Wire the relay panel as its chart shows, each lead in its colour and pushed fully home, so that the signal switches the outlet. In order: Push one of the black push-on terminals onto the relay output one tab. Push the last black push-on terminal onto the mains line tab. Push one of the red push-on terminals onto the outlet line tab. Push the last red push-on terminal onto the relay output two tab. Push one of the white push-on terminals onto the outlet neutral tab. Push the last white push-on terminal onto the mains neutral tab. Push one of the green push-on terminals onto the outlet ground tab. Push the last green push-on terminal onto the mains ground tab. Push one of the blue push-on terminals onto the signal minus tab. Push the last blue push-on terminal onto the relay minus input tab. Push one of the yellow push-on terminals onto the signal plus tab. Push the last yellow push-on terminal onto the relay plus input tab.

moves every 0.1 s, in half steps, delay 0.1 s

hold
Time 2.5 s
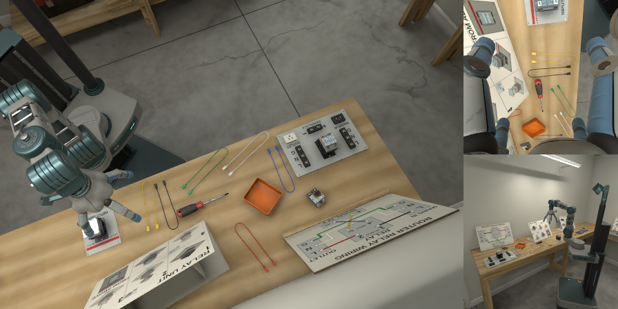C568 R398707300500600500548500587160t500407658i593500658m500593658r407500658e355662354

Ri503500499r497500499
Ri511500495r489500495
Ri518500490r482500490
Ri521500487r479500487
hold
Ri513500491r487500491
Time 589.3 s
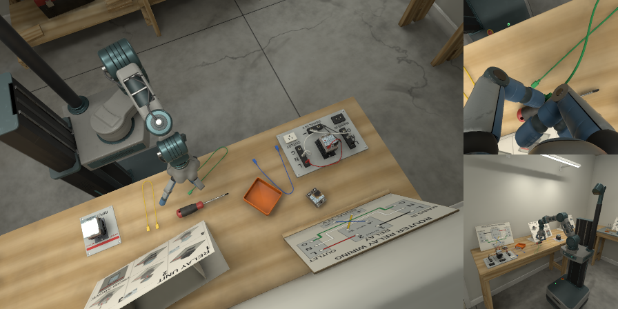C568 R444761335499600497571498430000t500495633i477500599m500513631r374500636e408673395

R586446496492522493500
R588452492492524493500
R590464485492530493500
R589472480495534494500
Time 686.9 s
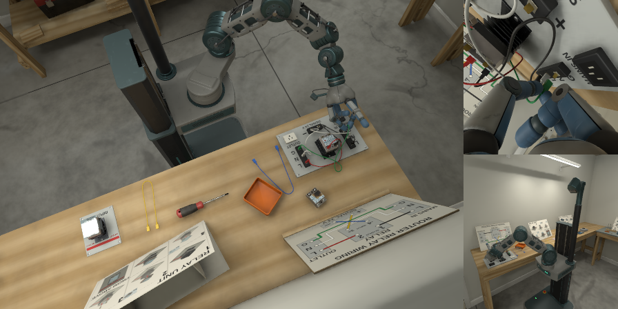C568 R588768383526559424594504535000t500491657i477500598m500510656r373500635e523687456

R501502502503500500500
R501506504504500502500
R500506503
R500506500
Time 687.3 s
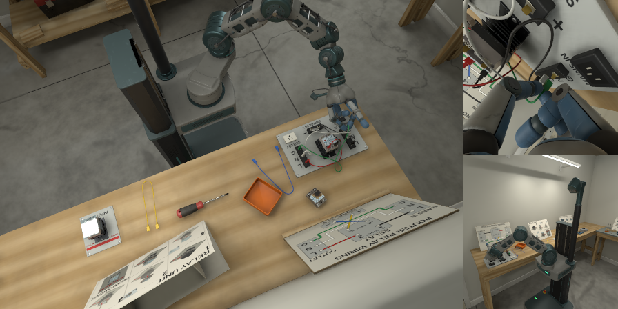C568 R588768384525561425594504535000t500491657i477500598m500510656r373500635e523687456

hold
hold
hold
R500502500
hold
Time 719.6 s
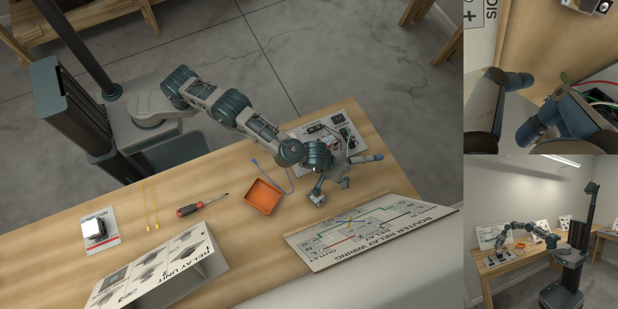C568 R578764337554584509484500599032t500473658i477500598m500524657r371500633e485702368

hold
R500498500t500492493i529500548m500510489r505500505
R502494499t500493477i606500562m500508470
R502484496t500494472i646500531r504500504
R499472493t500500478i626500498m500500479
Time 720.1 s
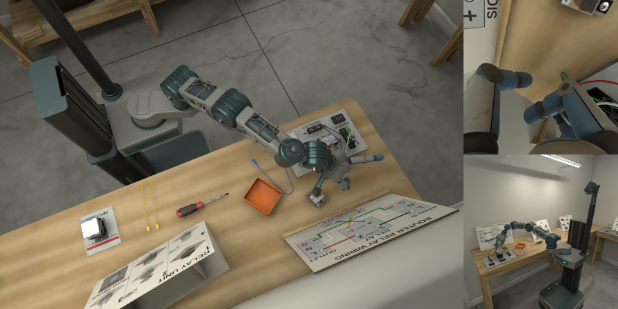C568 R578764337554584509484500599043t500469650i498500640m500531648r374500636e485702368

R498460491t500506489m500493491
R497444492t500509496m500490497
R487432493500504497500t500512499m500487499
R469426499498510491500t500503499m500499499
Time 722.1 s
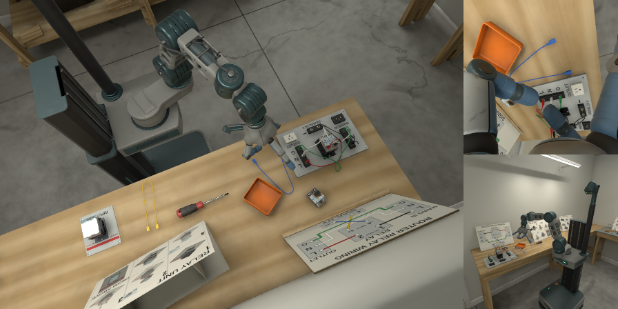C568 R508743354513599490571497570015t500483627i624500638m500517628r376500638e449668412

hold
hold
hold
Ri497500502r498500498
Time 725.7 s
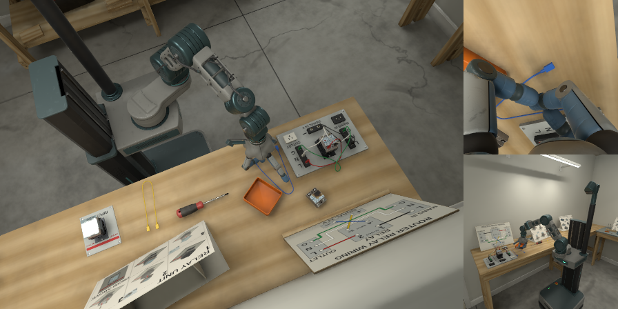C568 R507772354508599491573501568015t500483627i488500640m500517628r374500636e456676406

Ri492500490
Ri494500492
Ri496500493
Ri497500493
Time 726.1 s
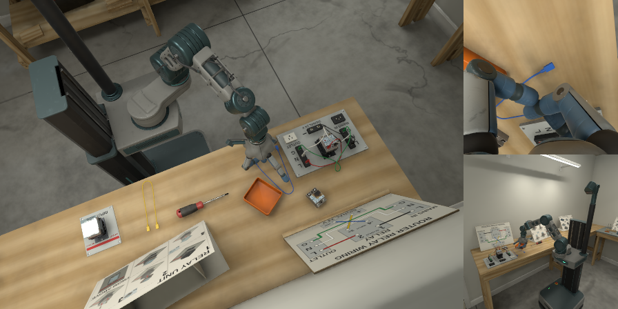C568 R507772354508599491573501568016t500483628i480500631m500518628r374500636e456676406

Ri497500494
Ri497500494
R500502500i498500494
R496508501i498500494
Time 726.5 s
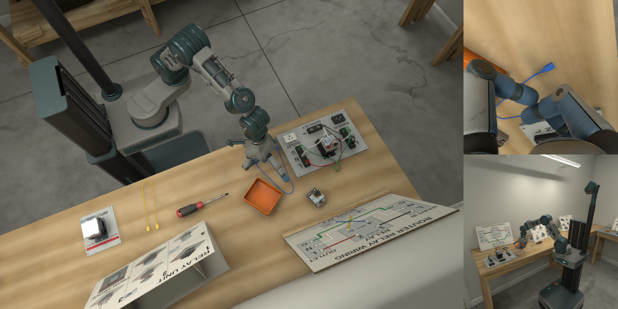C568 R507772354508599491573500568016t500483628i477500624m500518628r374500636e456676406

R492516503i499500495
R487528506500502500500i499500495
R481540508500504500500i499500495
R478544507i499500495
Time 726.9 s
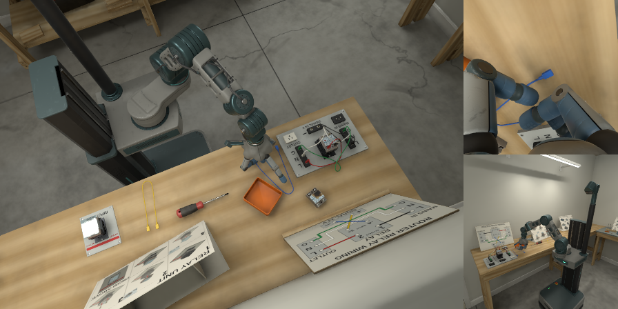C568 R505777355508599491574500567015t500483628i476500618m500517628r374500636e456676406

R482540507500502500500i500500495
R490532503i500500495
R494526502500502500500i500500495
R498518501i500500495
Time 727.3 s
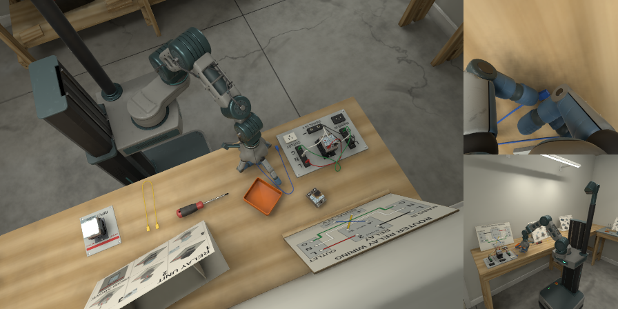C568 R501785356508599491575500566015t500483628i476500612m500517628r374500636e456678405

R500512500i500500495
R500506500i500500495
Ri500500495
Ri500500495
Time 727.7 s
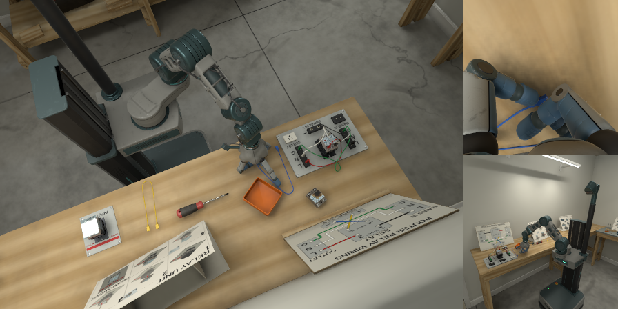C568 R501787356508599491575500566015t500483627i476500606m500517627r374500636e457679404

Ri501500495
Ri501500495
Ri500500498
Ri500500498
hold
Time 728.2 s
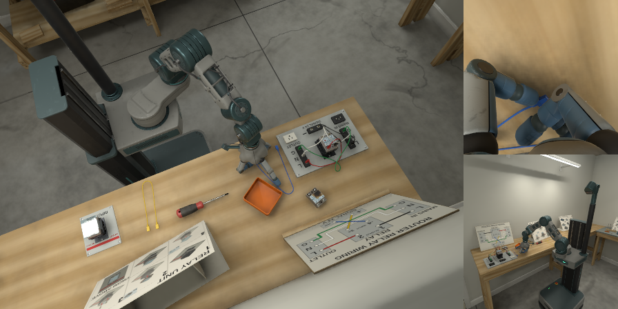C568 R501787356508599491575500566015t500483627i476500599m500517627r374500636e457679404

hold
Rt500503502m500498501
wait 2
Rt500499503i500500499m500498501
Rt500503502
Rt500503501
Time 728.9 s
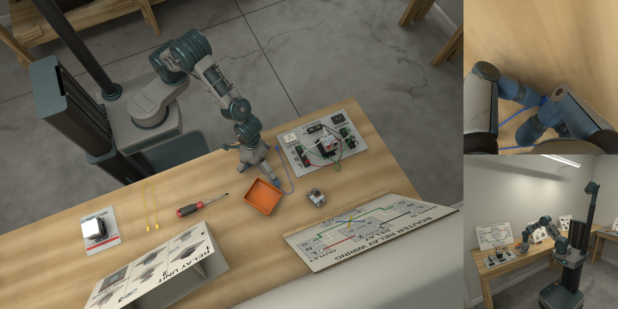C568 R501787356508599491575500566009t500487629i476500599m500515628r374500636e457679404

Rm500498501
hold
hold
hold
Rt500500501
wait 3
R501502502
R501498502
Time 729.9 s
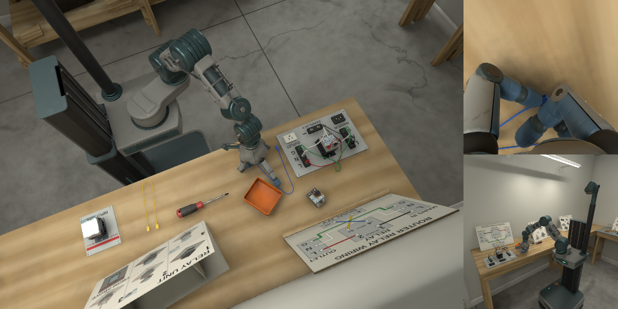C568 R501786356508599491575500566005t500489629i476500598m500513629r374500636e457679404

R501490502
R500482500t500501500
R500476500m500499500
R500472500
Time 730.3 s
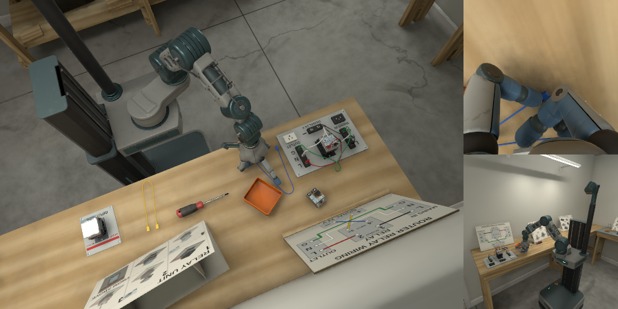C568 R501784356508599491575500566004t500489630i476500598m500513630r374500636e456678405

R500476500
R500484500
R502492499
hold
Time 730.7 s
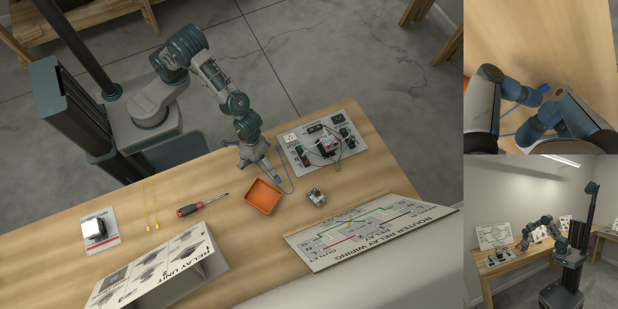C568 R501780356508599491575500566003t500490630i476500598m500512630r374500636e455676406

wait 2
Rt500492507m500497501
hold
Rt500492507
Rt500491506m500497501
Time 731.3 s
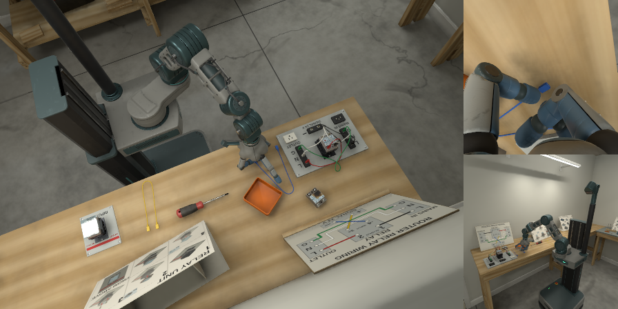C568 R501779356508599491575500566007t500484635i476500598m500510630r374500636e455676406

Rt500491506
Rt500492505m500497500
Rt500494504m500497500
Rt500495504
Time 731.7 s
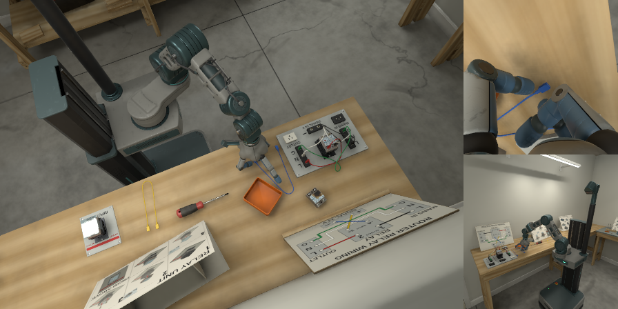C568 R501779356508599491575500566014t500474642i476500598m500508631r374500636e455676406

Rm500497500
Rt500496503m500497500
Rt500496503
Rt500497503m500497500
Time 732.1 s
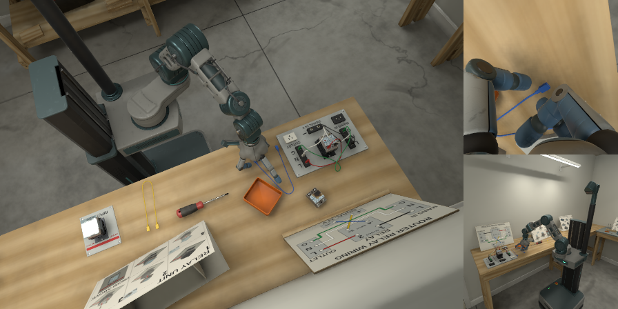C568 R501779356508599491575500566016t500469646i476500598m500504631r374500636e455676406

Rt500497503m500497500
R500498500t500500487i543500556m500514496r502500502
R500494500t500503478i622500557
R500488500t500504481i646500530
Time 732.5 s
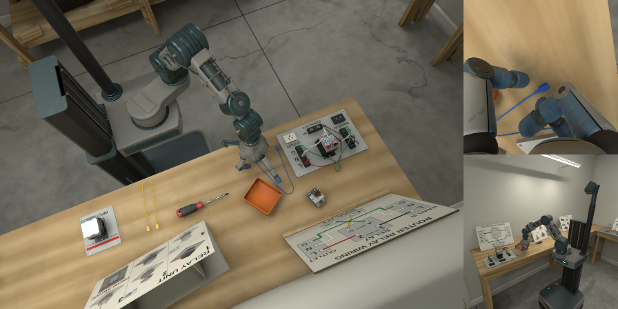C568 R501779356508599491575500566024t500467643i485500624m500510632r374500636e455676406

R500484500500502500500t500506490
R497494505t500508497
R501480502500502500500m500500499
R500474500t500502497i504500496m500496496r503500503
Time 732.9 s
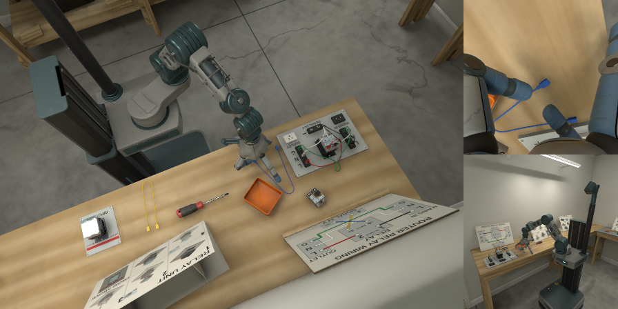C568 R501776356507599491576500565023t500474628i620500642m500517627r376500638e454675407

R502476499500502500500t500504500i502500498m500500501r500500501
R502482499500502500500t500505501m500501501
R500486500t500504501
R498492501500502500500t500504500
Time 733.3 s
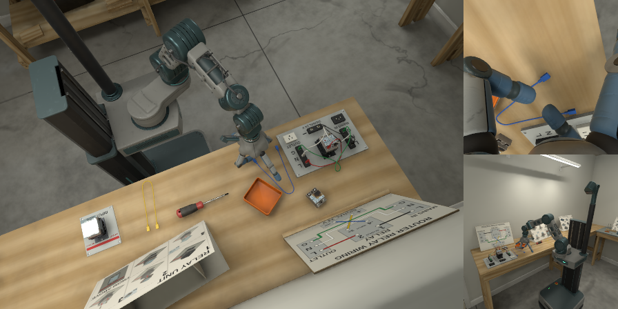C568 R502771356508599490577500564018t500480628i623500639m500516627r376500638e453673409

Rt500502497i498500502m500496496r501500501
Rt500501500i501500499m500499500r500500499
Rt500501501m500501501r500500499
Rm500502502r499500499
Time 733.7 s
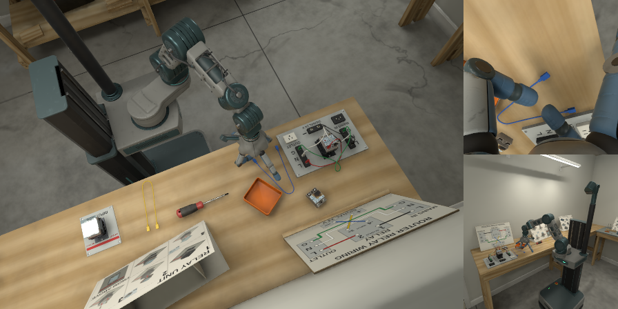C568 R501771356507599490577500564014t500482626i623500639m500515626r377500639e452673409

Ri496500503r497500497
Ri486500511
hold
Ri486500510
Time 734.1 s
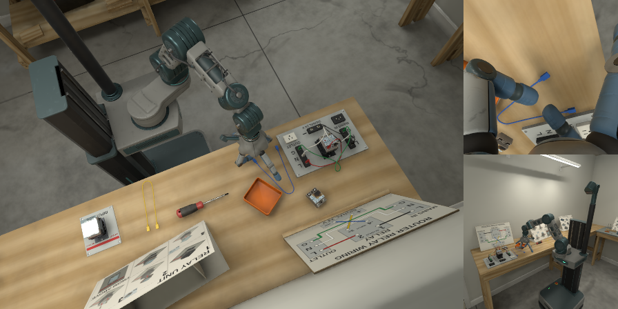C568 R501771356507599490577500564015t500483628i617500644m500517627r374500636e452673409

Ri485500509
Ri485500508
Ri484500508
Ri484500507
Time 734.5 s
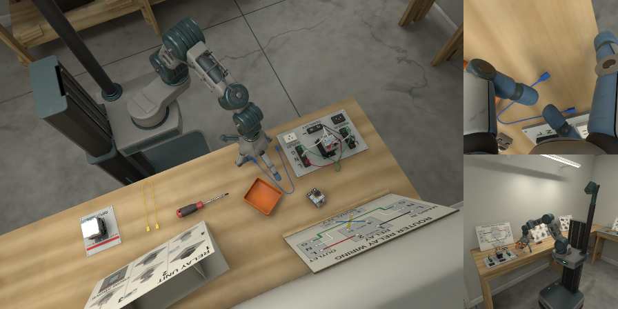C568 R501771356507599490577500564015t500483628i600500654m500517627r374500636e452673409

Ri484500506
Ri484500505
Ri483500504
Ri483500504
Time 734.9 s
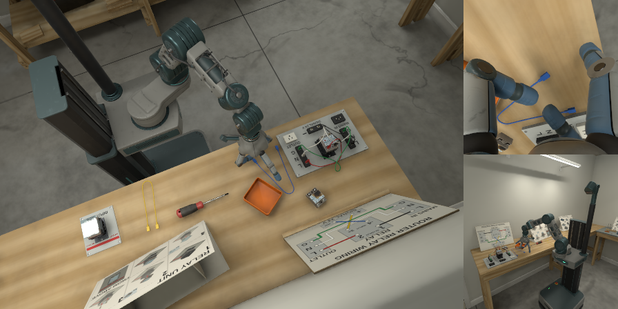C568 R501771356507599490577500564015t500483628i582500662m500517627r374500636e452673409

Ri483500503
Ri483500502
R502500499i483500501
R504500499i483500500
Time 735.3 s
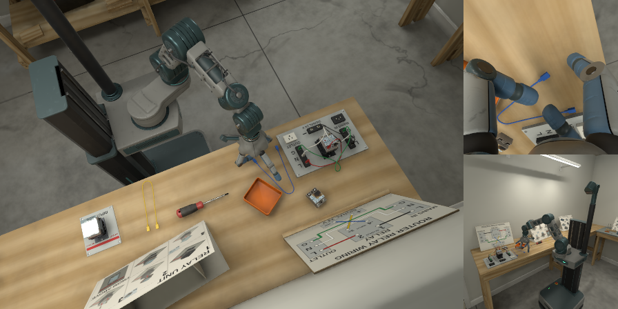C568 R501771356507599490577500564015t500483628i562500665m500517627r374500636e452673409

R504502499i483500499
R503502498i483500499
R505502496i483500498
R505502496i484500497
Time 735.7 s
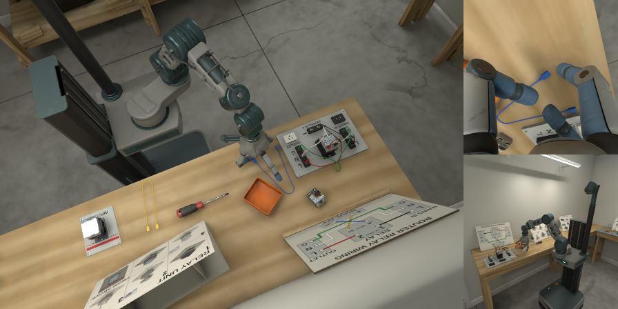C568 R502771356507599490577500564015t500483628i542500665m500517627r374500636e453673409

R508502497i484500496
R508502497i484500495
R508504497i484500495
R506504495i485500494
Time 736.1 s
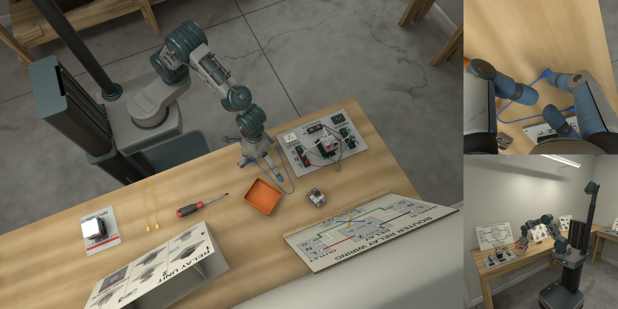C568 R504771355507599491577500564015t500483628i524500660m500517627r374500636e454674408

R506502495i485500493
R506502495i485500493
R506502498i486500492
R506502498i486500491
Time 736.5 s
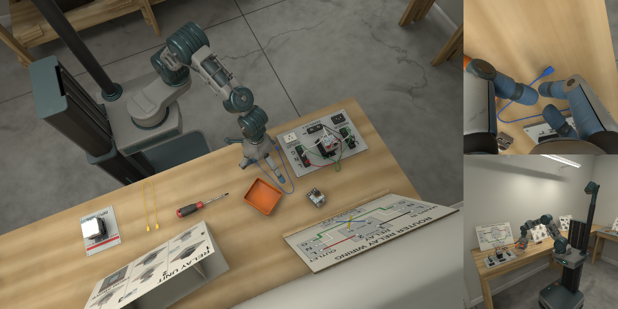C568 R505772354507599491577500564015t500483628i506500653m500517627r374500636e455674407

R506502498i487500491
R505502496i487500490
Ri488500489
Ri489500489
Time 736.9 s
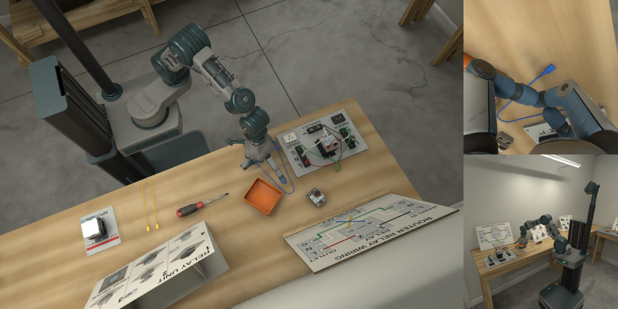C568 R506772354507599490577500564015t500483628i491500642m500517627r374500636e456675406

Ri490500489
Ri492500490
Ri494500491
Ri496500493
